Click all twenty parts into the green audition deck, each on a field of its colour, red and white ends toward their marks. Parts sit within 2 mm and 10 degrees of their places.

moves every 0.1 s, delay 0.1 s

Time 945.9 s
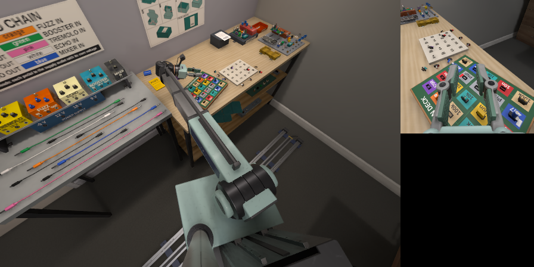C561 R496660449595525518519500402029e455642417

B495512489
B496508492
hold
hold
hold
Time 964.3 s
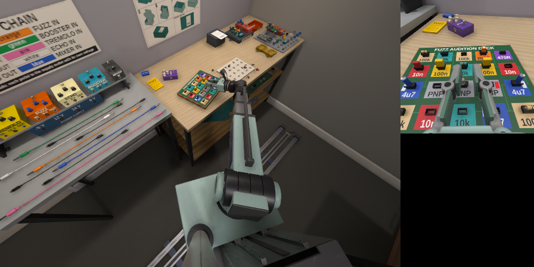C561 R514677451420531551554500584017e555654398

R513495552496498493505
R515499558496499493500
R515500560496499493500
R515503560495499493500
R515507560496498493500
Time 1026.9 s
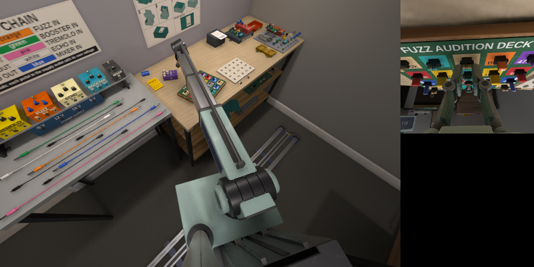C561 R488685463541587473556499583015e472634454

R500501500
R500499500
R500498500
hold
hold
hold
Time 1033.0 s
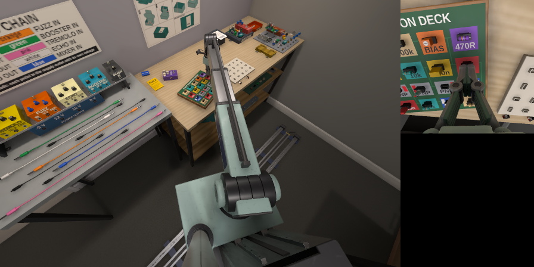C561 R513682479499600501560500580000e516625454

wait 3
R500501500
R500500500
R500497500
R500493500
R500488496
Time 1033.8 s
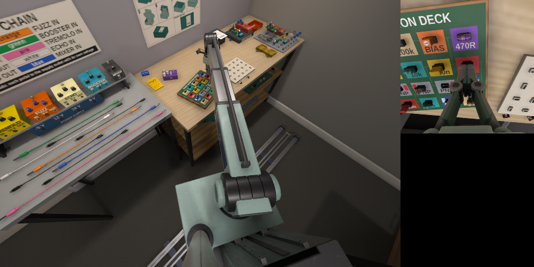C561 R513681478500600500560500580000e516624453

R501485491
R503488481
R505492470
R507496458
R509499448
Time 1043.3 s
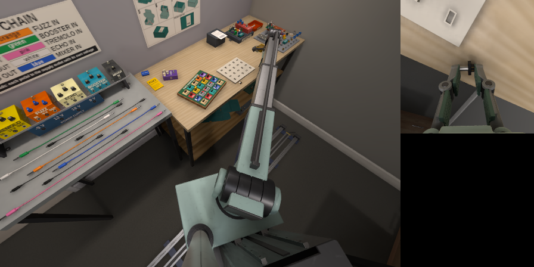C561 R619691510501600504519496598023e610633484

hold
hold
hold
hold
R500504500501501501500
R500507500
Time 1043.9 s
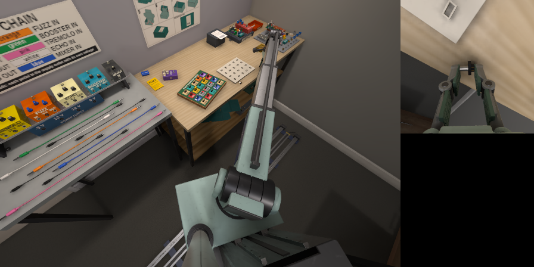C561 R620692510502600504514496599023e611634484

R500509500
R500508500
R500506500
R500503500500500500510
R500501500500500500508
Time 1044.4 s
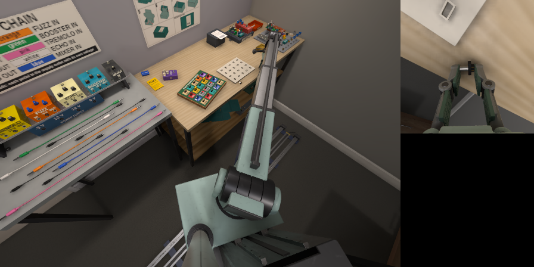C561 R620695510501600505515495599023e611636484

hold
hold
hold
hold
hold
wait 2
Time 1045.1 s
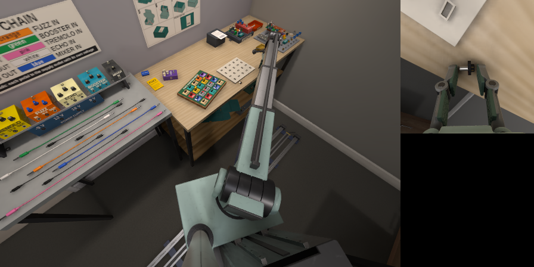C561 R620695510501600505515495599031e611636484

hold
R500496500
R500492500
R500489500502503502500
R501489499504506504500
R501492499507511506500
R501494499510515508500
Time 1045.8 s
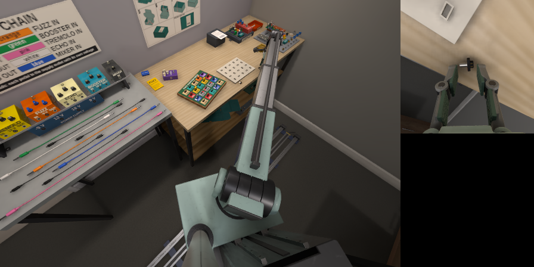C561 R620691510498600509521492597031e613633482

R500496499512517509500
R500496499512518510497
R500497499512518510500
R500497499512518510500
R500498499512518510500
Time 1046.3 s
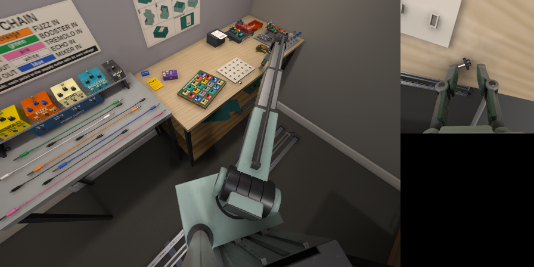C561 R620690510489596527547481586028e617634471

R500498499513518510500
R500498499513518510500
R500498499512518510500
R500498499512518510500
R499498500512518510500
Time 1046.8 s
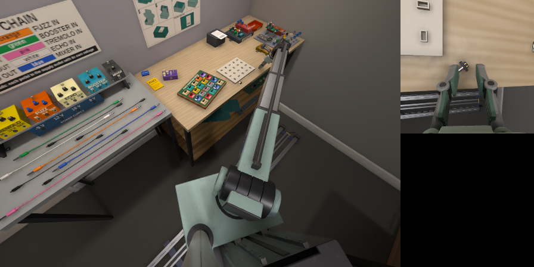C561 R620689510485587547571476566028e618638460

R499499499513518510500
R499499499513518510500
R499499499512518510500
R499499499512517509500
R499499500512518509500
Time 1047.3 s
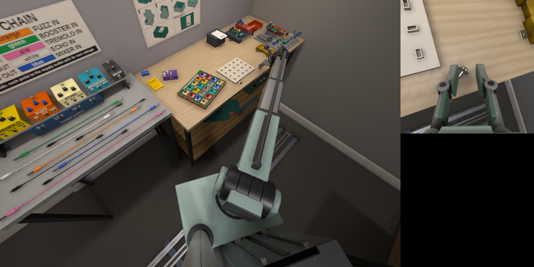C561 R620688509489575566589478541028e616643449

R499500500512518510500
R499500500512518510500
R498500499512518510500
R498500499513518509500
R498500500513518509500
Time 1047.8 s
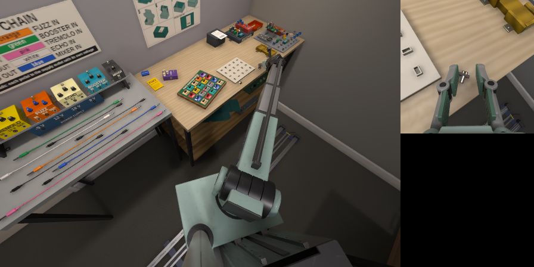C561 R619688509498560580598486512028e610650441

R498501500512518510500
R499501500512517510500
R499501500510514508500
R499500500507511505500
R499500500504506503500
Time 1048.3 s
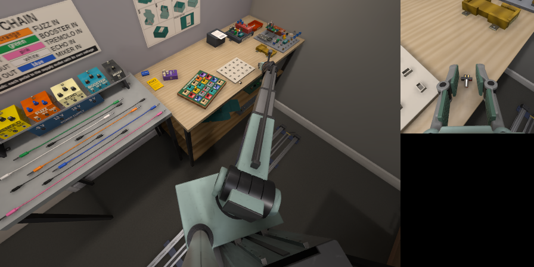C561 R618689509511548587599499488028e603657437

hold
hold
hold
R499508500500501500500
R499515499
R499518499
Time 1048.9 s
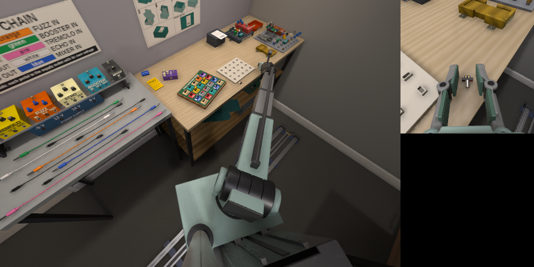C561 R618690509513546588599500486028e602659436

R500515500
R500509500
R500505500
hold
hold
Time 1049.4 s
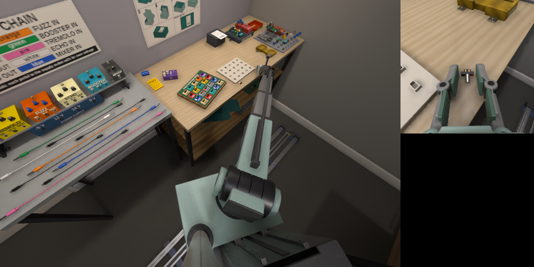C561 R618695509513546588599500485028e601663436

R500500500500501500472
hold
hold
hold
hold
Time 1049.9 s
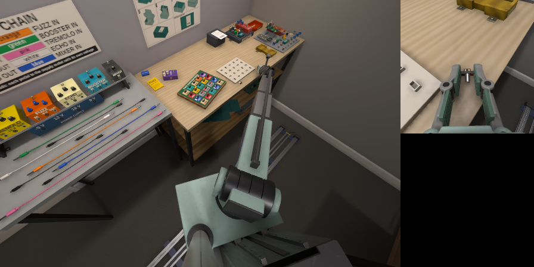C561 R618695509514546588599500484021e601663436

hold
R500495500
R500487500500499499500
R497474498497498498500
R493464497493496497500
R484459493489493495500
R475462488485491493500
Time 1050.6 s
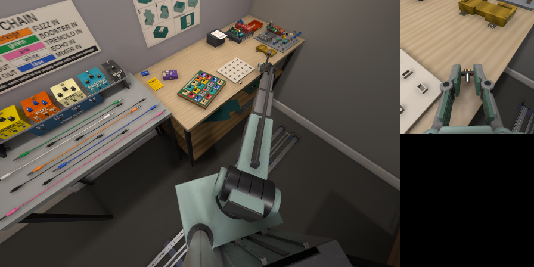C561 R617686508512550586599497487021e600651437

R465470483482490492500
R457478479481490492500
R451486477481490492500
R449493476481489492500
R449496476481489491500
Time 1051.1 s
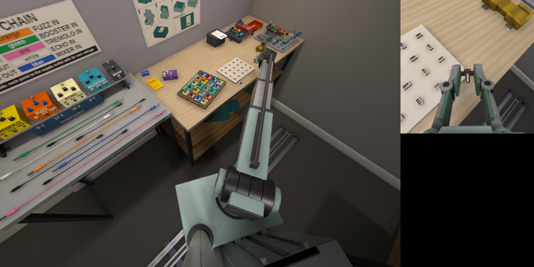C561 R600675501508569572599485504021e586633436

R449499476480489491500
R448499477480489492500
R448498477480489492500
R449499477481489492500
R448499477481490492500
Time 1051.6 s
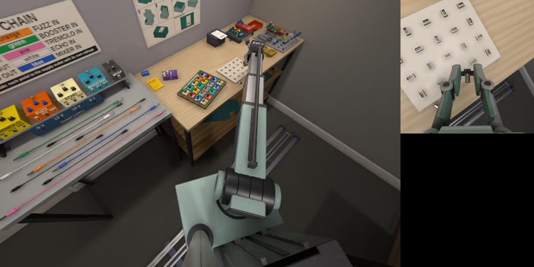C561 R578674491508586551594477526021e567624437

R448499476481490492500
R448499476480489492500
R448500476480489491500
R448500477481489492500
R448500477481490492500
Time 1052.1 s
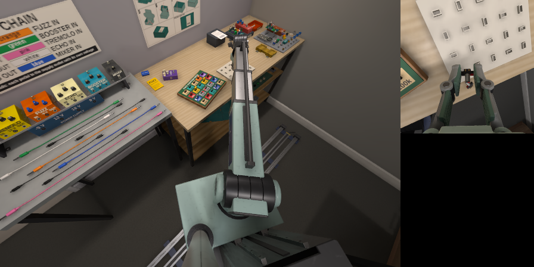C561 R556674480513596526585475547021e544620441

R448499477481489492500
R447500477480489492500
R447500477480489491500
R448502477480490491500
R449503477481490492500
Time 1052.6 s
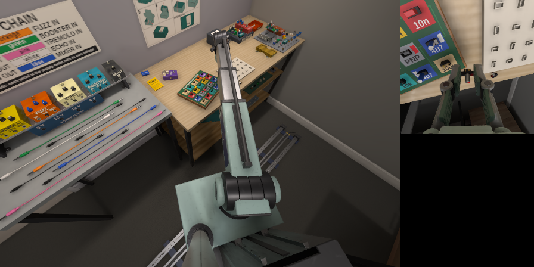C561 R534674470523597502573481566021e520619445

R453509479481490492500
R459514482481489492500
R468521486481490492500
R477524490482490492500
R486521495486493494500
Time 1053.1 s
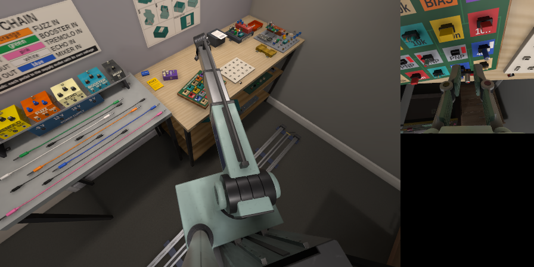C561 R516679463537591480560493579021e499628450

R493515498490495496500
R498508499
hold
hold
hold
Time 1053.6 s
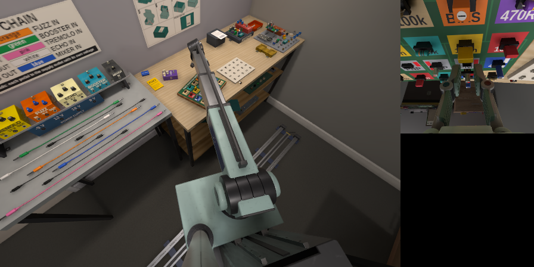C561 R513684462542586472555500583021e495634453

R499503501
R499506501500499500500
R499509501
R499509501
R500506500
R500504500
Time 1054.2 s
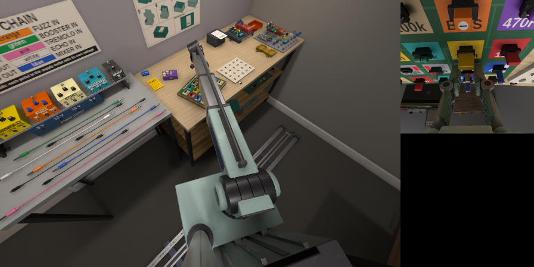C561 R513687462542586472555500584021e494636453

R500502500
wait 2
R500501500500500501510
R500501500500500501506
hold
R501499500
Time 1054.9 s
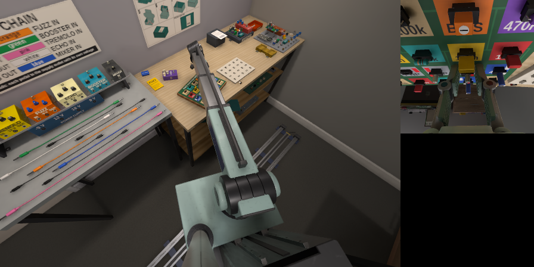C561 R513687462542586472555500584030e494636453

R506493496
R512488493
R511489493
hold
hold
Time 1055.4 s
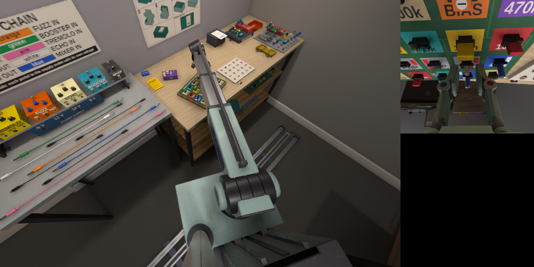C561 R516684460542587473555500584027e497633451

hold
R501500499500500500473
hold
R500501500
hold
hold
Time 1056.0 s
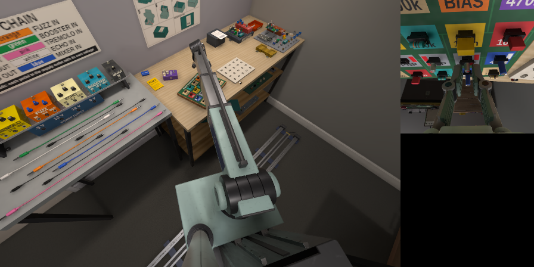C561 R516684460542587472555500584007e497633451

hold
R500504500
R501509500
R501515499
R502520499500500500500
R502522499
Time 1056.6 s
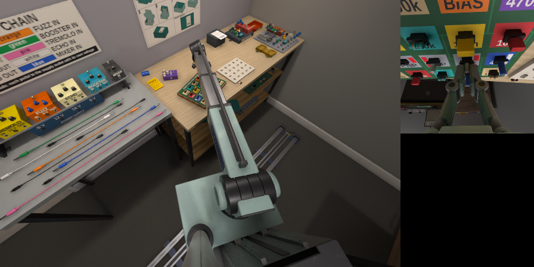C561 R516684461542586473555499584007e497634452

R502522499
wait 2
R501516500
R501507500
R500502500
R500499500
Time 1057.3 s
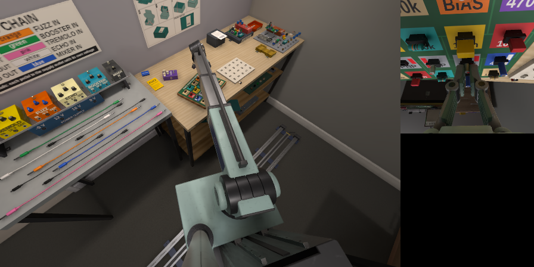C561 R516684460542586473555500584007e497634451

R500498500
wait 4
R500497500
R499496500
hold
hold
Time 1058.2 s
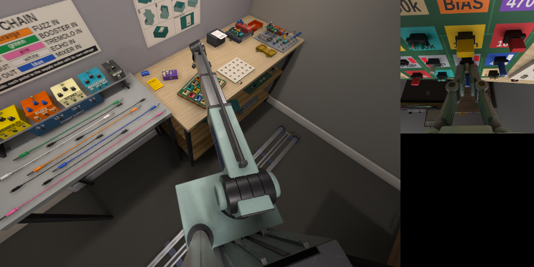C561 R516684460542587473555500584007e497633450

hold
R500497500
hold
hold
R500498500500500500510
R500500500
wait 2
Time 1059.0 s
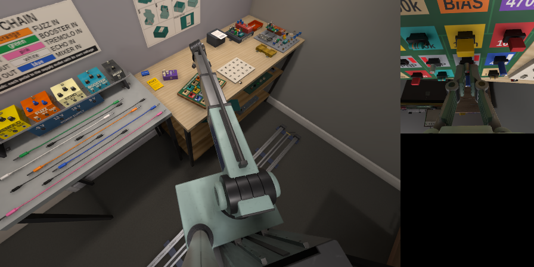C561 R516684460542587473555500584017e497633451

hold
R499500500
R499495501
R499490501
R502485502501500501500
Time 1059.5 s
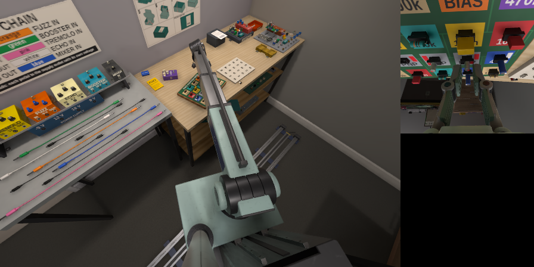C561 R516683460542587473555500584017e497632451

R507482502502499504500
R518484504504497507500
R531490505505496509500
R544495507505496510500
R554498508505496510511
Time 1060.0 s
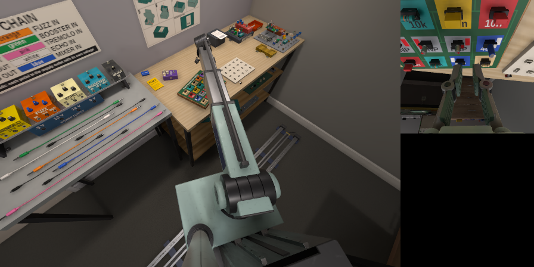C561 R525677462534591478552501586017e509625449

R560499509506495510500
R563500509506495510500
R563502509506495510500
R563505510506496510500
R562512510506496510500
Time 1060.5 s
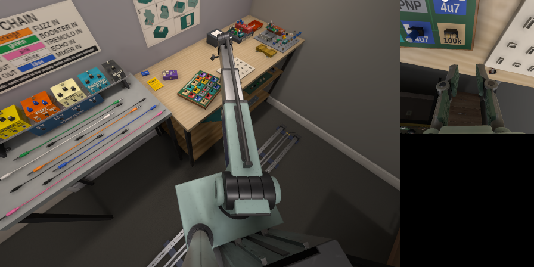C561 R551677466521597488546501589028e538622447

R560518509506496510500
R553523507506495510500
R544524506506495510500
R531521504505496508500
R521515503503498506500
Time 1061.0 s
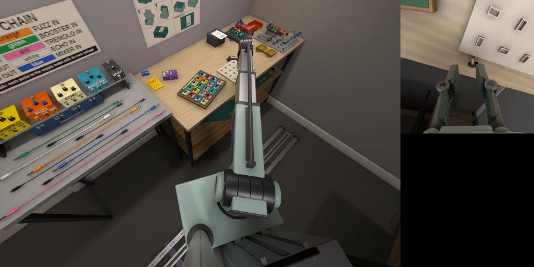C561 R572686469507600497540500592028e564629446

R511509502502499503500
hold
hold
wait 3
R500501500
hold
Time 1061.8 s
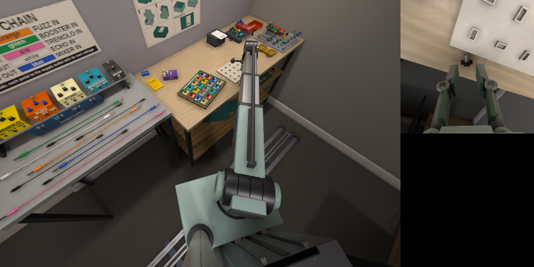C561 R575688469504600499539499592028e568630445

hold
hold
R500505499499500501500
R501510499499501501500
R501514499
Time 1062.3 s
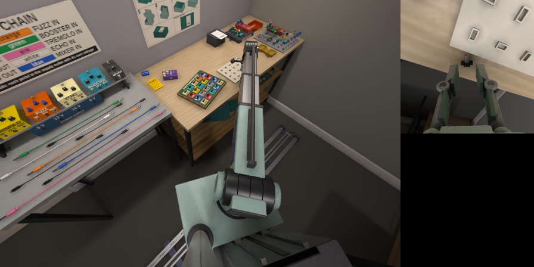C561 R575690469504600498539500592028e568632445

R500515499
R500512499
R500509500
hold
hold
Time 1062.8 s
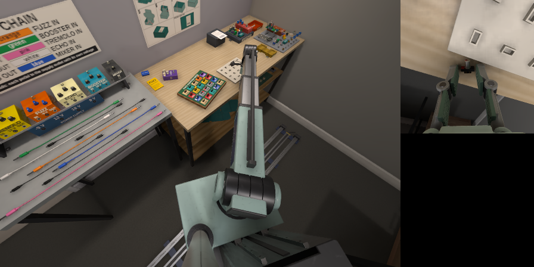C561 R576695469503600498540501592028e569636445

R500501500
R500500500500500500472
hold
hold
hold
hold
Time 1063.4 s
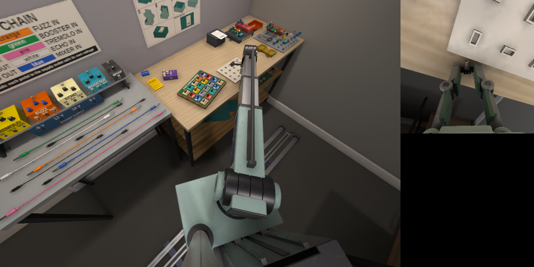C561 R576695469503600498540500592021e569636445

hold
R500496500
R500491500
R499486500500496500500
R499484500500492500500
R498487499500485500500
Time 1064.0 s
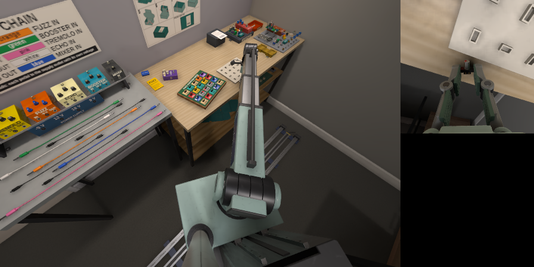C561 R575691469504600498536500593021e568633445

R498491498500481500500
R497495498500478500500
R496498498500477500500
R495500498500476500500
R495500498501476500500
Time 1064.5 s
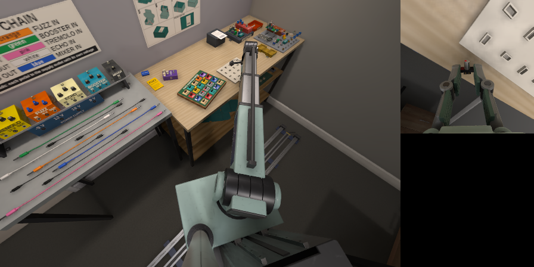C561 R574689468504600499506501600021e567631444

R496500497501476500500
R496500497500476500500
R495500497500477500500
R495500498500477500500
R495500498500477500500
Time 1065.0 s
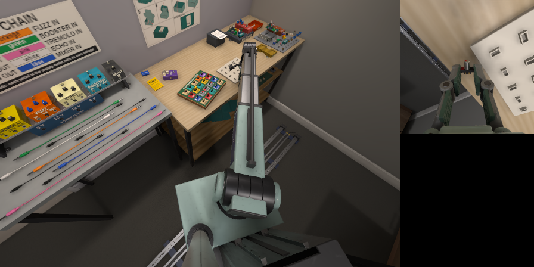C561 R572689467504600501471500596021e565631442

R496500498500476500500
R495500498500476500500
R495500497500476500500
R495500497500476500500
R495500497500476500500
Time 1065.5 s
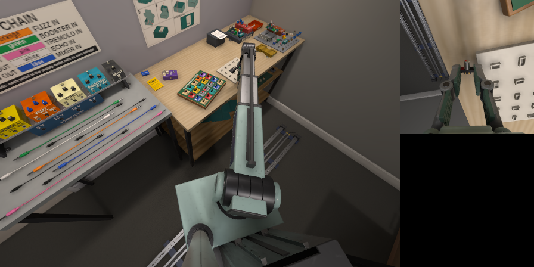C561 R570689466503600502440500580021e564631440

R495500498500477500500
R495500498500477500500
R496500498500477500500
R496500498501476500500
R496500497501476500500
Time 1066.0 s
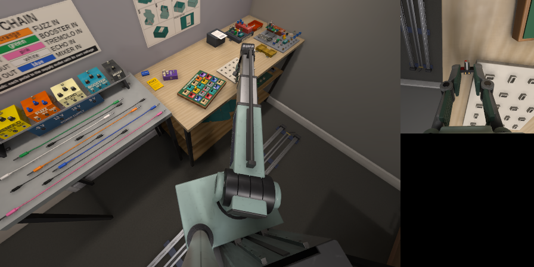C561 R568689465502600503416500554021e563631438

R495500497500476500500
R495500497500477500500
R495500498500477500500
R495501498500476500500
R495502498500476500500
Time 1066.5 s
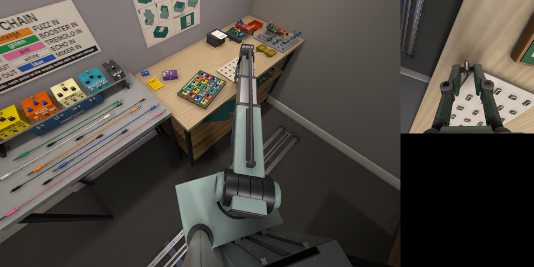C561 R566689464501600504403500522021e561631437

R496505498500476500500
R497507498500478500500
R498508499500481500500
R499507499500486500500
R499504500500492500500
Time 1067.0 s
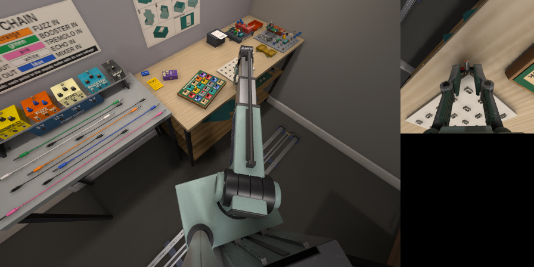C561 R565691463499600504400500492021e561633436

R500502500
hold
hold
R500504499
R501507499501500500500
R501509500
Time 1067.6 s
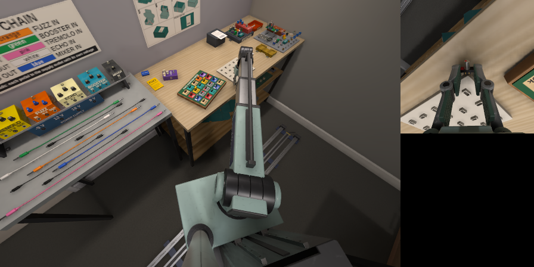C561 R565692463499600504401500489021e561634436

R500508500
hold
R500502500500500500510
R500501500500500500507
hold
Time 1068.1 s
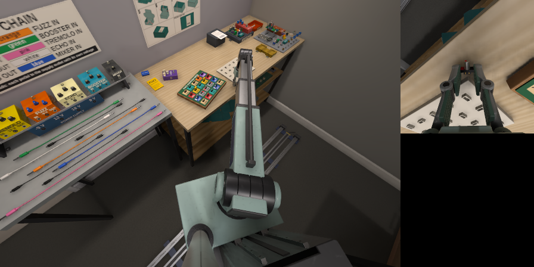C561 R565695463499600505401500489029e561636436

hold
hold
hold
R500495500
R500489500
R500479500500503502500
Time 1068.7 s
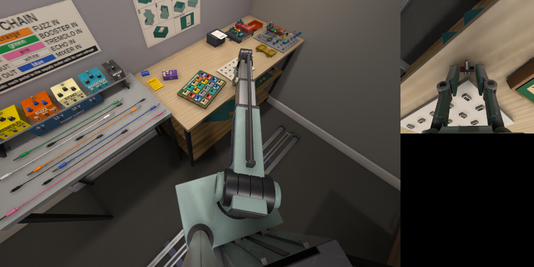C561 R565694463499600505401500489028e561635435

R501473500499507505500
R501474500499513508500
R501479500498517511500
R502487500498519512500
R502493500498520513500
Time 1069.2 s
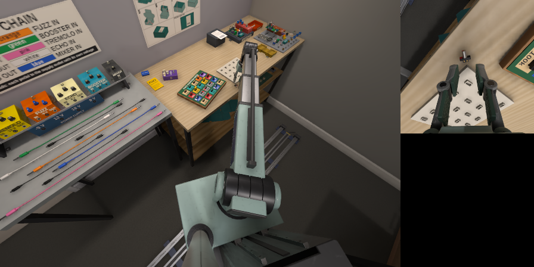C561 R565684463489599504401488507028e567627436

R502498500499520513500
R501500500499520513500
R502501499499520513500
R502501499498520513500
R501500499498521513500
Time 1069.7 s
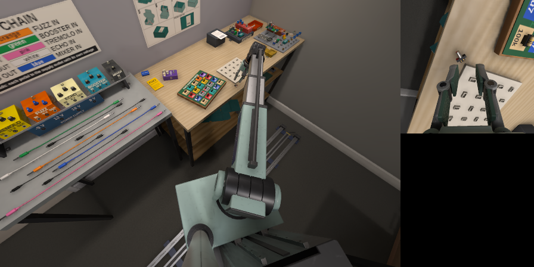C561 R566684463472596508411471535028e575628434

R501500500498521513500
R501500500499521513500
R501501500499520513500
R502501499499520513500
R502501499499520513500
